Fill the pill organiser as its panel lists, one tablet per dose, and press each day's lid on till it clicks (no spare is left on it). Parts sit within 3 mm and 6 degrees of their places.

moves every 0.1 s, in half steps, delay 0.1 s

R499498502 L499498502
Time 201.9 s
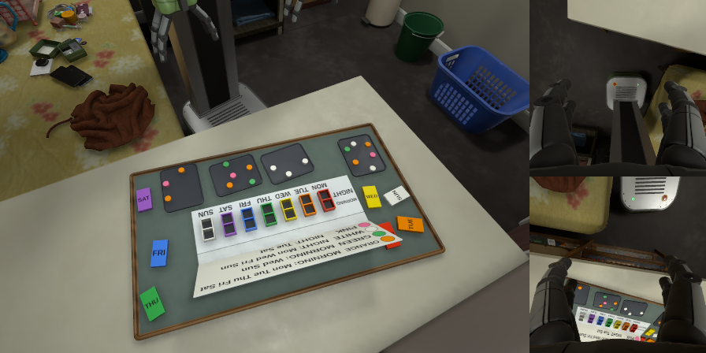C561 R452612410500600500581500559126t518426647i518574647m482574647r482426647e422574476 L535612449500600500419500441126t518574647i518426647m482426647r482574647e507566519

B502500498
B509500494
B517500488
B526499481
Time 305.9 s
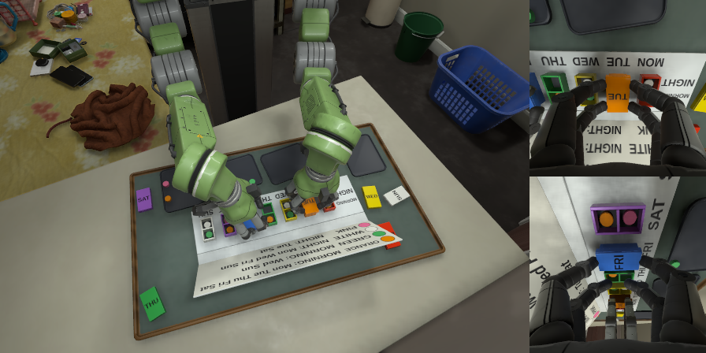C561 R496655309531595508475499597055t518466646i518538646m482517643r482483643e452610376 L529656319499600501597501524030t518523647i518477646m482477646r482523646e532615393

R499508502 L499508502
R499504502
hold
hold
Lt500496498i500506498m500505498r500494498
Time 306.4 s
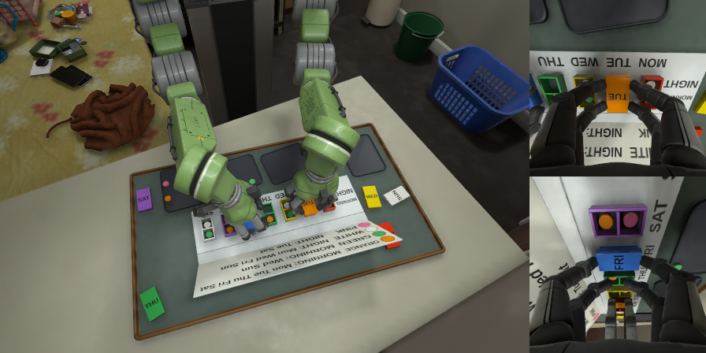C561 R496656309531595508475499597055t518466646i518538646m482517643r482483643e452610377 L529658319499600500597500524031t518524646i518477646m482477646r482524646e532615393

Lt500501500i500501500m500501500r500499500
Li500499500m500499500r500501500
Lt500501500i500498500m500498500r500502500
L501492503t500502500i500498500m500498500r500502500
L501486503t500503500i500497500m500497500r500502500
L499484502t500505500i500496500m500496500r500504500
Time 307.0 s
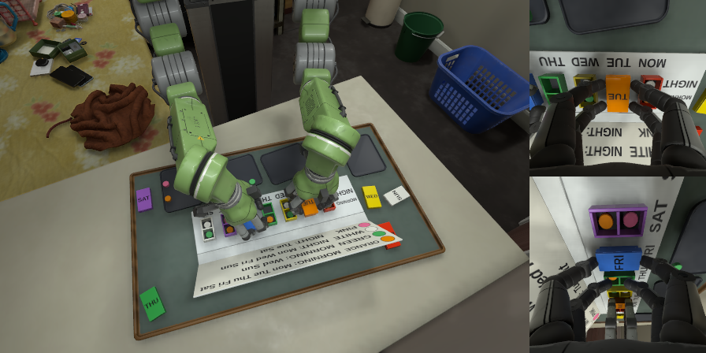C561 R496656309531595508475499597055t518466646i518538646m482517643r482483643e452610377 L529656319499600500597501524036t518526647i518474646m482475646r482526646e532615393

L500484500m500496500
hold
L499494502
L499498502i500499500
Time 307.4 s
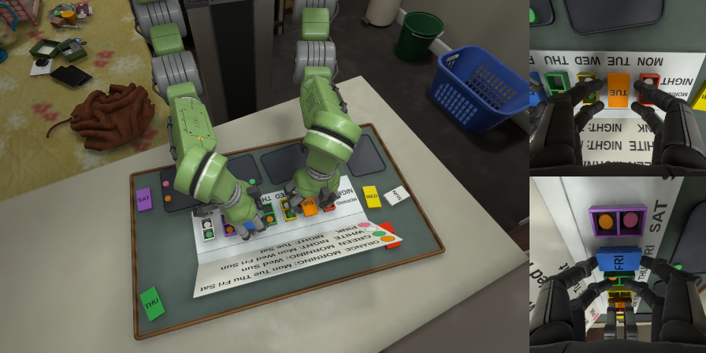C561 R496656309531595508475499597055t518466646i518538646m482517643r482483643e452610377 L529654319499600500597501524043t518530647i518471646m482471646r482529646e532614393

hold
Rt500509498i500487498 Lt500497500i500503500m500502500r500497500
Rt500503500i500495500 L499496502t500495500i500505500m500505500r500495500
R501498503t500499500i500501500m500501500r500499500 Lt500495500
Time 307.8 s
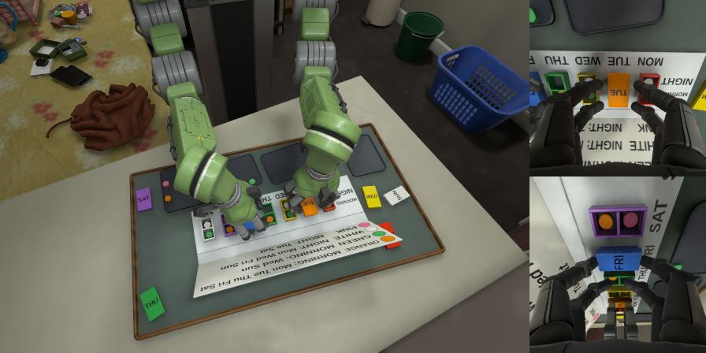C561 R496656309531595508475499597056t518466646i518538646m482517643r482483643e452610377 L529654319499600500597501524039t518528647i518473646m482472646r482528646e532613392

Rt500499500i500501500m500502500r500498500 L499496504t500495500i500505500m500505500r500495500
R499498502t500498500i500502500m500503500r500497500 Lt500495500i500505500m500504500r500495500
R499494502t500498500i500502500m500503500r500497500 Lt500495500i500505500m500504500r500495500
R499488502t500494500i500506500m500508501r500492501 Lt500495500i500505500m500504500r500495500
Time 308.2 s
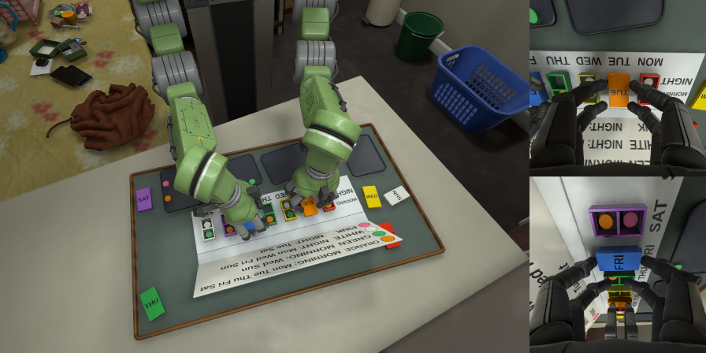C561 R496656309531595509475499597061t518464647i518540647m482519643r482481643e452610377 L529654319499600500597500524027t518521647i518478646m482478646r482522646e532613393

R499484504t500491500i500509500m500520503r500480503 Lt500495500i500505500m500504500r500495500
R496484505t500494500i500506500m500520503r500480503 Lt500495500i500505500m500504500r500495500
Rt500498500i500502500m500516502r500484502 L501500503t500495500i500505500m500504500r500495500
R499494504i500498500m500508501r500492501 L501502503t500495500i500505500m500504500r500495500
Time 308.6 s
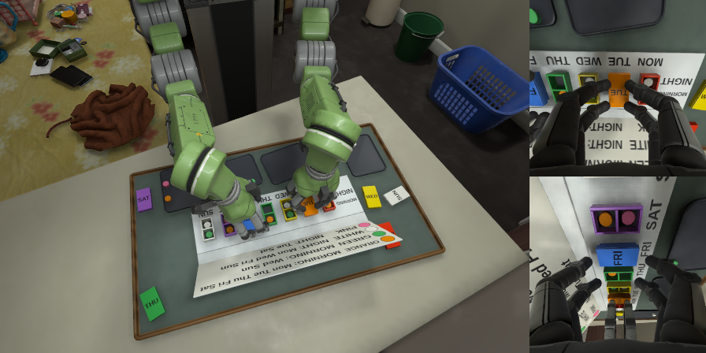C561 R496653310531595508475500597075t518457647i518547647m482538646r482462646e452609377 L529654319499600500597501524015t518515647i518484647m482482646r482516646e532613393

R501498503i500496500m500504500r500496500 L499506502t500495500i500505500m500504500r500495500
Ri500496500 L499508502t500495500i500505500m500504500r500495500
L499512502t500495500i500505500m500504500r500495500
Rm500501500r500499500 L501518503t500495500i500505500m500504500r500495500
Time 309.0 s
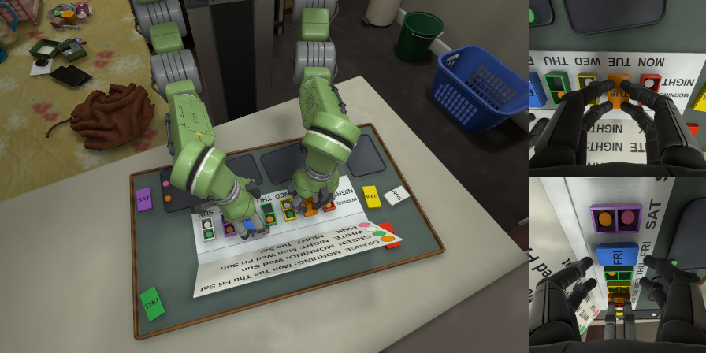C561 R496653310531595508475500597070t518457647i518544647m482542646r482458646e452609377 L529655319500600500597500524005t519510647i518489647m482486646r482511646e532614393

L499528504t500495500i500505500m500504500
L499536504t500495500i500505500m500504500r500495500
L499540504i500505500m500504500
L499544504m500504500r500496500
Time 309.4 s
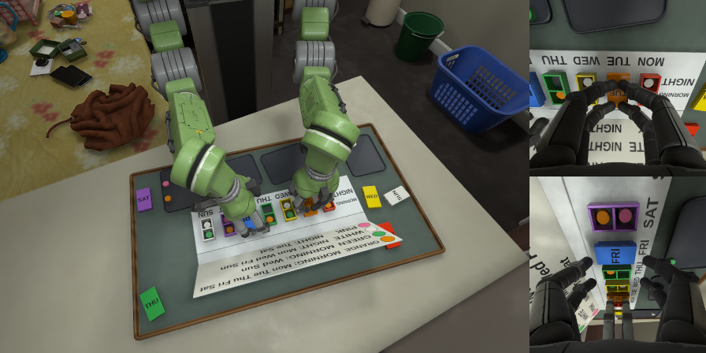C561 R496653311531595508475500597070t518457647i518543647m482542646r482458646e452609376 L529655318500600499597500524000t519507647i518492647m482491646r482507646e532614392

R500502496 Lm500505500
Lt499499500i500501500m500501500r500499500
L498532506t499495498i500507497m500506497r500494497
L500520506t499492496i500511495m500510495r500488495
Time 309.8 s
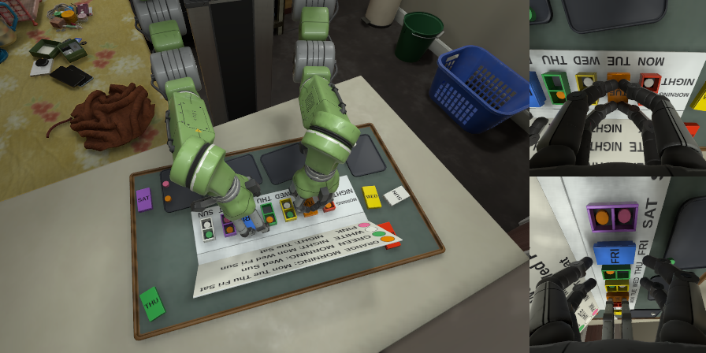C561 R496653310531595508475500597070t518457647i518543647m482542646r482458646e452609376 L529655318500600500597500524000t519507647i518493646m482492646r482506646e532614392

L499502504t499490496i500514494m500513494r500486494
L496488505
L496484505
Lt500491496r500488494
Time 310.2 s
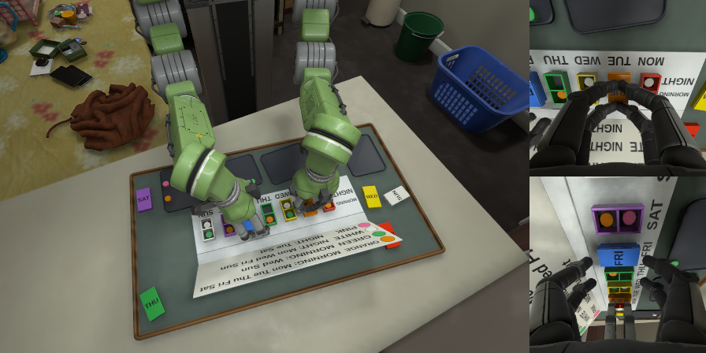C561 R496653309531595509475499597070t518457647i518543647m482542646r482458646e452609376 L529654318500600501597500524000t518506646i518495646m482493646r482504646e532613392

hold
hold
R500498504t500503500i500497500m500497500r500503500
Rt500508500i500492500m500491500r500509500
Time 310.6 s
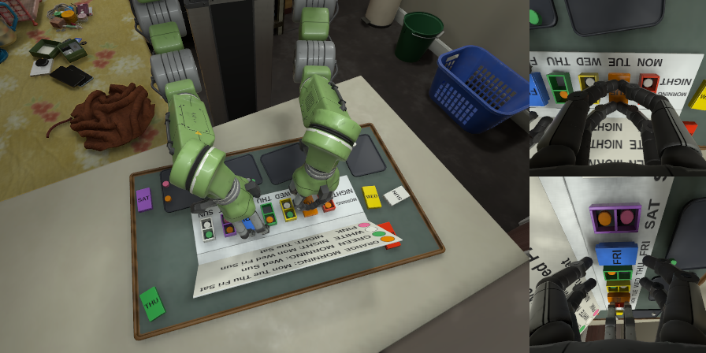C561 R496653310531595508475500597069t518458647i518543647m482542646r482458646e452609377 L529654319499600500597500524000t518506646i518495646m482493646r482504646e532613393

Rt500512500i500488500m500488500r500512500 Lt500494497i500509496m500508496r500492496
Rt500512500i500488500m500488500r500512500 Lt500498499i500503499m500503499r500497499
Rt500507500i500492500m500494500r500506500
R499502504t500504499i500494499m500494499r500506499 L501498503i500503498r500497498
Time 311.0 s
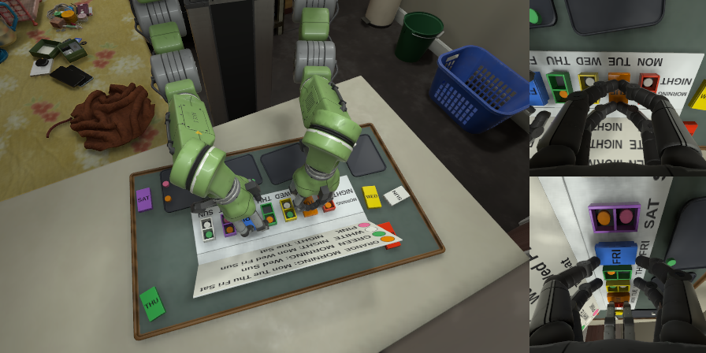C561 R496653310531595509475499597044t518470647i518531647m482530647r482470647e452609377 L529654319499600500597500524000t518507646i518494647m482492646r482505646e532613393

R499506502t500502500i500498500m500498500r500502500 Lm500503498r500497498
R501508503i500498500
R501512503t500505499i500493499m500494499r500506499
R501520503t500508498i500487497m500488497r500512497
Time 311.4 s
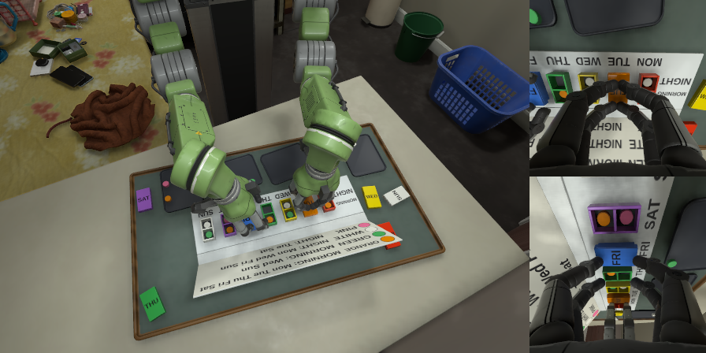C561 R496654310531595508475500597040t518473646i518529646m482527646r482473646e452610377 L529653319499600500597501524000t518506646i518494646m482492646r482505646e532613393

R499528502t500510498i500485497m500487497r500513497 Lt500498499m500503499
R499536504
R499540504t500507499m500496499r500504499
R499544504t500506499i500485497m500501500r500499500
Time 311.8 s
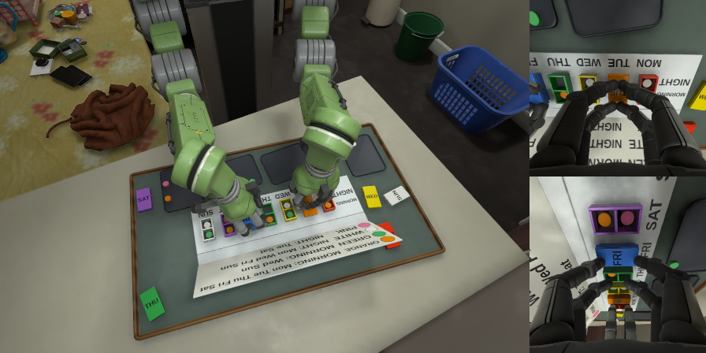C561 R496654310531595506476502597039t518476645i518531646m482515643r482485643e452610377 L529653319499600500597501524000t518507646i518494646m482492646r482505646e532613392

Rt500504500i500487498m500503501r500497501
R498542506t501503500i500488498m500505501r500495501
R498532506i500488499
R498520506i500486498m500501500r500499500
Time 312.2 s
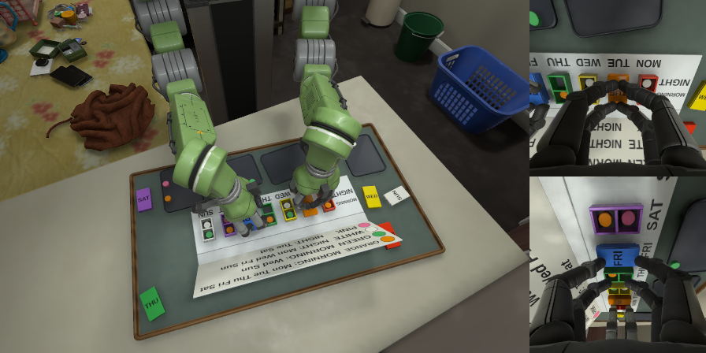C561 R496654310531595506476501597039t518476645i518531646m482519644r482481644e453610377 L529653319499600500597501524000t518507646i518494646m482492646r482505646e532613392

R498512506t500505499i500484497m500497499r500503499
R498506506t500506499i500483497m500496499r500504499
Rm500496499r500504499
R499504504
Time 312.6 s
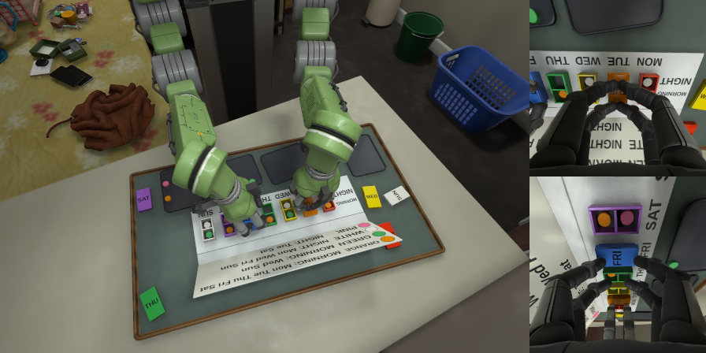C561 R496654310531595508476500597035t518478644i518529646m482516643r482484644e452610377 L529654319499600501597500524000t518507646i518494646m482492646r482505646e532613392

Rt501502501i500488498m500502501r500499501 Lm500504499
Rt501499501i500492498m500505501r500495501
Rt500497502i500493499m500506502r500494502 L500498500t500498499i500503499m500503499
R497494501t500492502i500499499m500510502r500490502 L502488501498498499500t500508501i500493501m500493501r500507501
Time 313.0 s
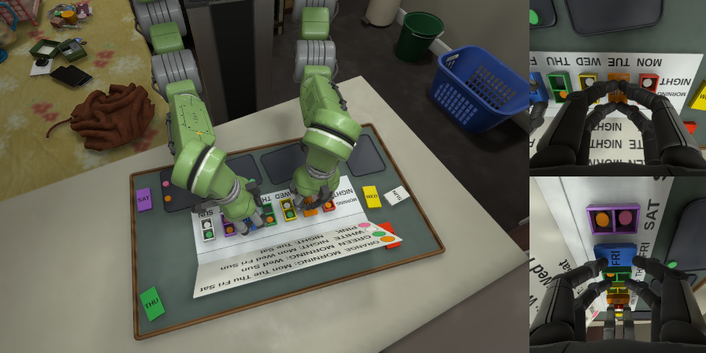C561 R496654310531595508475500597032t518480644i518529647m482519644r482481644e452610377 L529653319499600500597501524000t518507646i518494646m482492646r482505646e532613392

R490484503t500482502i500508500m500518502r500482502 L509478504498492499500t500526501i500474502m500475502r500526502
R467474507t500478501i500516500m500523501r500477501e497496497 L527476508494476498500t500533501i500462501m500464501r500538501e509488510
R439470515500498500500t500483501i500516501m500519501r500481501 L545476511491460496500t500531499i500467500m500468500r500534500
R412476522t500491500i500511500 L559482514490448494500m500481499
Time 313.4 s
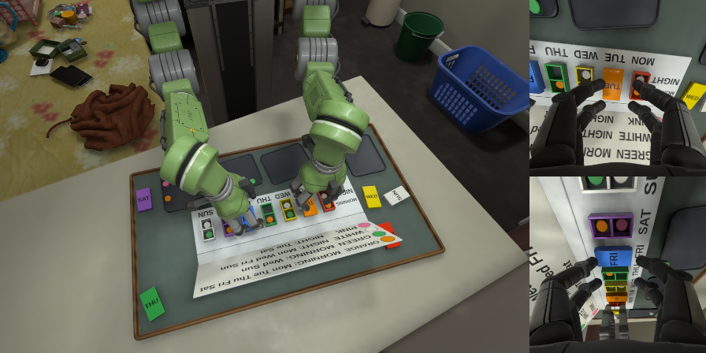C561 R489650311531595508475500597065t518459647i518540647m482540647r482460647e449610379 L535649319501600496591501540059t518538648i518463648m482463648r482537648e533612395

R396484525500498500500r500495500 L567488515488440493500t500508499m500492499
R388492524 L569494516488436491500
R387498521501496503500 L572498515490436488500r500501500
R386502523 L572502513492436486500t500499500i500500499
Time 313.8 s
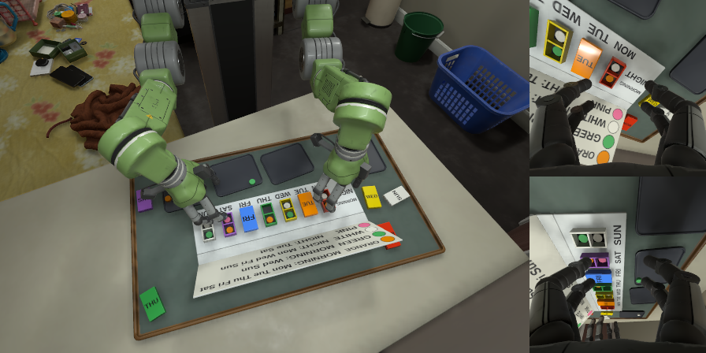C561 R466647316532595508474500596073t518456647i518545647m482545647r482455647e440608386 L550647322511599490563501578075t518546647i518455647m482455647r482545647e537616399

R388504524502496501500 L572504513492436486500
R388510524 L572508513494436487500r500499500
R390516524501496503500 L569512511495436485500
R402524522 L564520512497442486500
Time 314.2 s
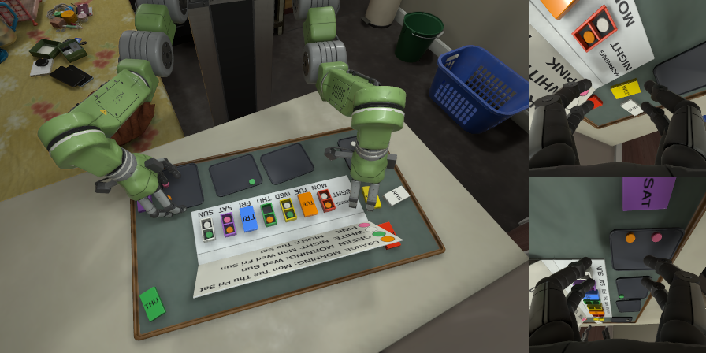C561 R442649321532594509471500596073t518456647i518545647m482545647r482455647e433605391 L566649324525597495519501598074t518545647i518455646m482455647r482545647e540618398

R418532518e478492507 L554528510499450487500
R446540512 L540538507499464491500
R471540508 L524544505500478494500
R488532504 L511536504
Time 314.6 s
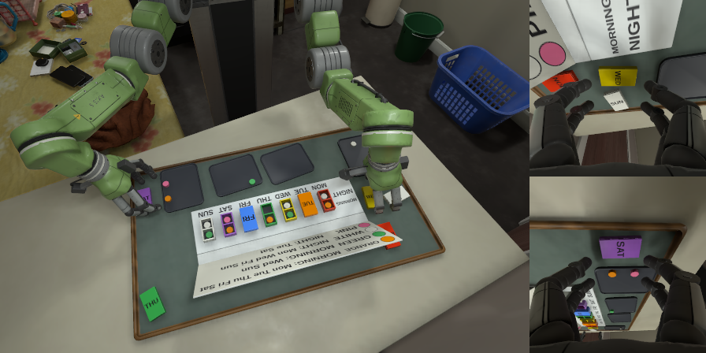C561 R429657324531595510471500596073t518456647i518545647m482545647r482455647e429606392 L575657326532595503491500600074t518545647i518455646m482455647r482545647e542621397

R497520503 L503522503
R499508502 L499508502
R501502503500498500500
hold
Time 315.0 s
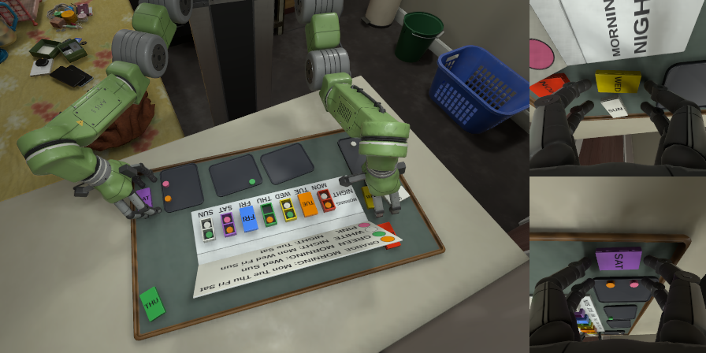C561 R428660324531595510470499595073t518456647i518545647m482545647r482455647e429608392 L576660326532595503490500600074t518545647i518455646m482455647r482545647e542622397

hold
L501500503
hold
L501498503500498500500
L499498502
hold
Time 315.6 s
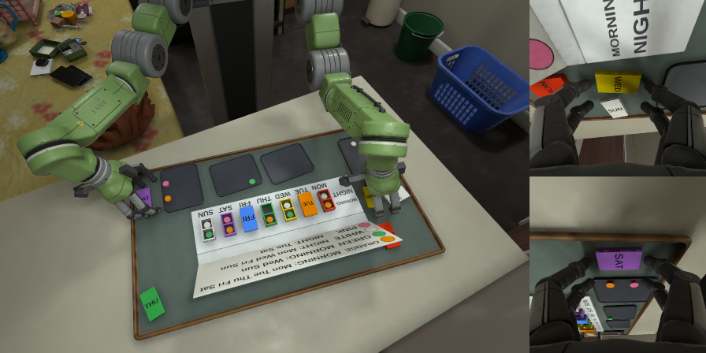C561 R428660324531595510470499595073t518456647i518545647m482545647r482455647e429608392 L576660326532595503490500599074t518545647i518455646m482455647r482545647e542622397

Rt500503500i500497500m500498500r500503500 Lt500497500i500503501m500502500r500497500
R501500503t500508500i500492500m500492500r500508500 L501502503t500492500i500509501m500508500r500492500
R501502503t500512500i500488500m500488500r500512500 L501506503t500488500i500512500m500512500r500488500
Rt500512500i500488500m500488500r500512500 Lt500488500i500512500m500512500r500488500
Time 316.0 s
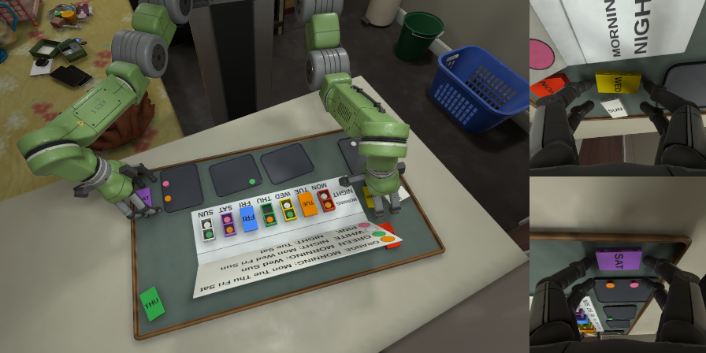C561 R428660324531595510470499595066t518460647i518542647m482541647r482459647e429608392 L576660326532595503490500599065t518540647i518459647m482458647r482541647e542622397

Rt500505500i500488500m500489500r500510500 Lt500494500i500512500m500511500r500490500
Rt500499500i500501500m500495500r500505500 Lt500498499i500506499m500503499r500497499
Rt500503499i500497499m500498499 Lt500495498i500511498m500506498r500494498
Rt500507499i500492499m500495499r500505499 Lt500491498i500515497m500508497r500492497
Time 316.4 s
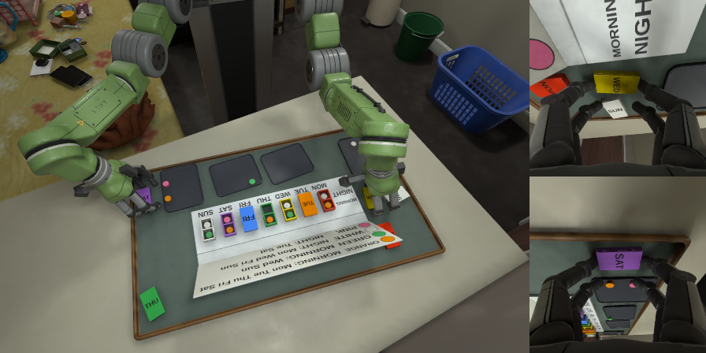C561 R428660324530595510470499595059t518465647i518540647m482530647r482470647e429608392 L576661326532595503489501599058t518535647i518462647m482469647r482530646e542622397

R499502502t500511498i500485498m500490497r500511497
Ri500483498m500489497r500511497 Lt500488498i500518497m500508498r500492498
R500500504t500511498i500481498m500490498r500510498 L500500504
R501490503t500512498m500494499r500506499 L499490504m500504500r500496500
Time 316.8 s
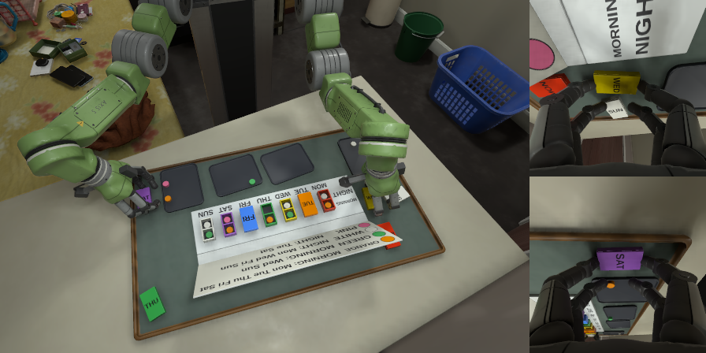C561 R428660324531595510470499595056t518468647i518540646m482521644r482479644e429608392 L576661326532595503489501599056t518534646i518462646m482478644r482522644e542622397

R504476501498504499500 L497478503500504500500
R511460498498520499500 L487462499500518500500
R519454496500540500500 L477454498500534500500
R528460494500556500500 L465458497500550500500
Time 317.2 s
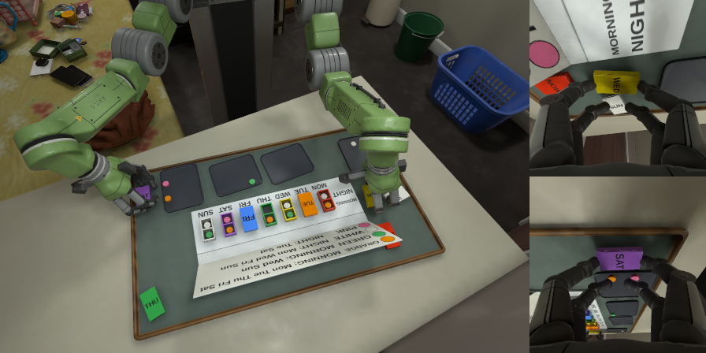C561 R430655323532595506480500598055t518468647i518539647m482516644r482484644e430607394 L574655325532595500499501600056t518534646i518462646m482480644r482519644e541621398

R533472491500564500500 L456470496500560500500
R538480491501568498500 L455480495500564500500
R538486489501570498500 L453486495500564500500
R538490489500570500500 L453490495500566500500
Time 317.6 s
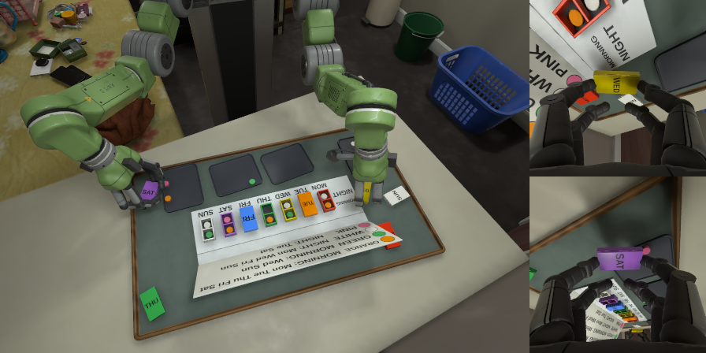C561 R437649321531595491529499596055t518468647i518539647m482516644r482484644e433615399 L564649324529595485543501590056t518534646i518462646m482481644r482519644e538623403

R538490491498570499500 L455490494500566500500
R538492491499570497500 L455492494502566501500
R538494491501570498500 L455494495502566501500
R538494489500570500500 L455494494499566502500
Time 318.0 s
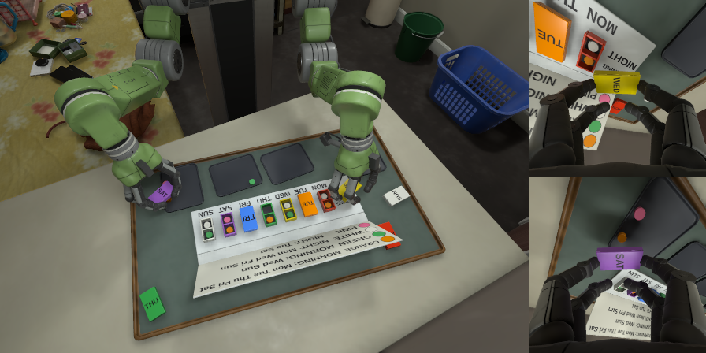C561 R445648317522595477573500569055t518468647i518539647m482516644r482484644e436621402 L554647322519595474581500559056t518534646i518462646m482481644r482519644e536624407

R538494489500570500500 L453496493499564502500
R538496489499570497500 L455496494500566500500
R539498487499570497500 L455498494500566500500
R539498487500570500500 L455498494499566502500
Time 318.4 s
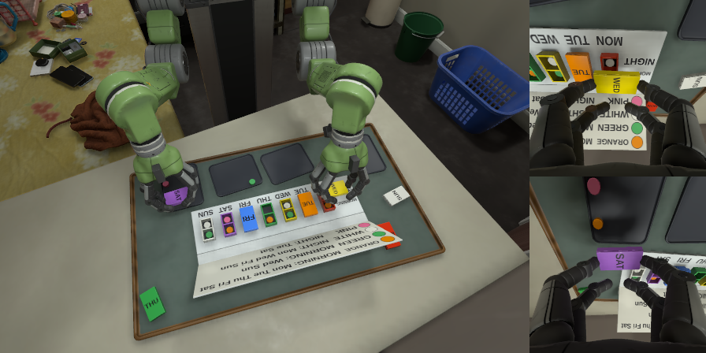C561 R453647314508595468597500523055t518468647i518539647m482516644r482484644e440624401 L543647320504595468599500512056t518534646i518462646m482481644r482519644e536624407

R538498489500570500500 L455498494499566502500
R539498487500570500500 L455498494500566500500
R539500487501570498500 L453498493500566500500
R537500486499570497500 L454498491499566502500
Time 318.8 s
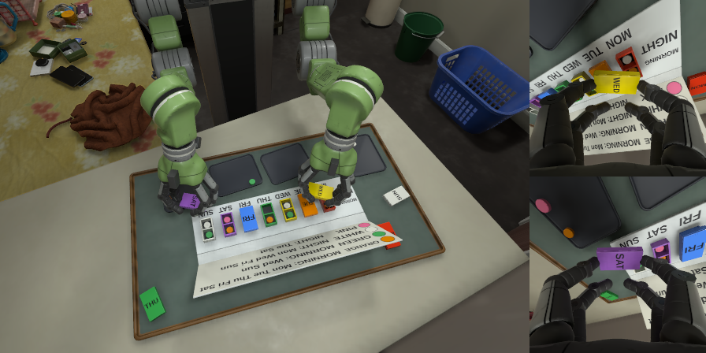C561 R461647311490595469595500470055t518468647i518539647m482516644r482484644e447623394 L533647318488595471593500463056t518534646i518462646m482481644r482519644e536622405

R537500486498570499500 L454500491499566502500
R537500486500570500500 L454502491500566500500
R537502486500568500500 L453504493500564500500
R535504488498562499500 L458504492499558502500
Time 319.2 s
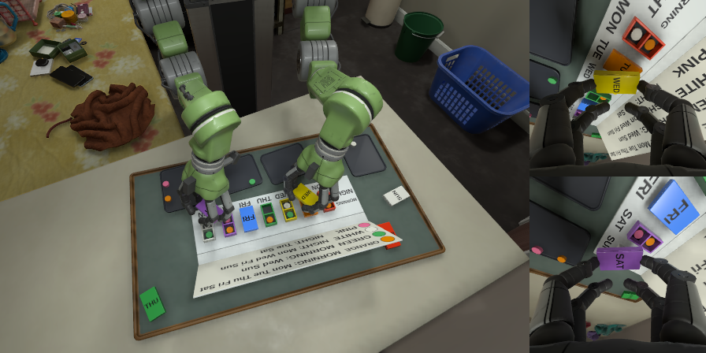C561 R469647308476595478567500426055t518468647i518539647m482516644r482484644e455618385 L522647316475595480564501423056t518534646i518462646m482481644r482519644e535617399

R530506490499556497500 L464504495499552502500
R524508492499546497500 L470506495498542499500
R519508495500536500500 L475510497498532499500
R511510498500522500500 L485512501500520500500
